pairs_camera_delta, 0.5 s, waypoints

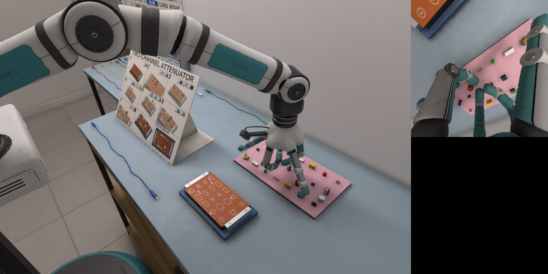R 207 80 750, 7 79 61, 78 -42 46, 14, tips 0 -15 133, 113 -37 129, 9 12 133, -9 12 133, -113 -37 129. Base. Camera 1403, -7 -79 -61

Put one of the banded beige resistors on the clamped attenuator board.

position x=-13 y=-8 z=+12 grip=-1 thumb thumb_x=+0 thumb_y=+0 thumb_z=+0 index index_x=+0 index_y=+0 index_z=+1 middle middle_x=+0 middle_y=+0 middle_z=+0 ring ring_x=+0 ring_y=+0 ring_z=-1 little little_x=+0 little_y=+0 little_z=+1 | base forward=+0 left=-17 turn_left=+0.0
